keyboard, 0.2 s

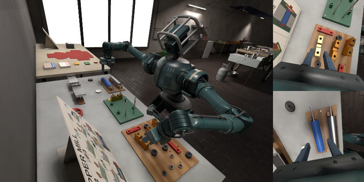R -201 401 1016, -1 100 1, 83 0 56, 58. L 99 445 400, -33 85 41, 78 0 63, 33. Base. Camera 522, 5 48 88, 99 -11 0

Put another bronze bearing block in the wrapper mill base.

L> f18 w1
